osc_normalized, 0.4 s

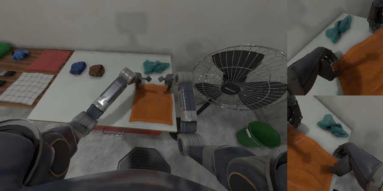R 581 -120 835, 0 5 -100, 99 10 0, 42, tips 15 18 124, 21 75 126, 4 75 126, -13 76 122, -28 78 109. L 578 82 832, 0 -5 -100, -100 8 -1, 38, tips 15 -21 124, 21 -74 125, 4 -73 125, -12 -71 121, -28 -74 110. Base. Head 5 57. Camera 104 6 1431, 54 5 -84, 9 -100 0

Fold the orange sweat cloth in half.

[0.006, 0.000, -0.005, 0.000, 0.000, 0.000, 0.13, 0.000, 0.000, 0.000, 0.000, 0.000, 0.000, 0.000, 0.000, 0.000, 0.000, 0.000, 0.000, 0.000, 0.000, 0.000, 0.009, -0.005, 0.011, 0.000, 0.000, 0.000, 0.13, 0.000, 0.000, 0.000, 0.000, 0.000, 0.000, 0.000, 0.000, 0.000, 0.002, -0.015, -0.002, 0.005, -0.025, -0.005, 0.000, 0.000, 0.000, 0.000, 0.000]
